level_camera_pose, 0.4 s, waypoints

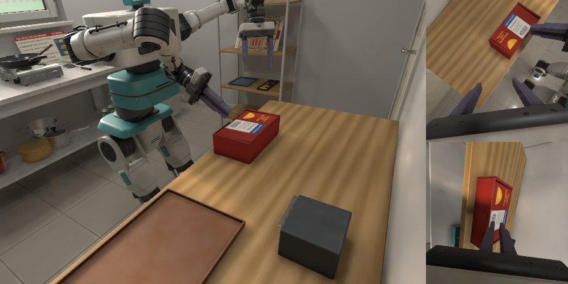R 28 369 851, 71 54 -45, 46 -84 -29, 14. L 171 277 1081, 3 96 -27, -98 -2 -20, 88. Base. Camera 480, -3 50 87, 100 5 0
R507592463571554455546416471014 L543569520503596473402498480088 B500500500

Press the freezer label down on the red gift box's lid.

R510590460564570469558429459054
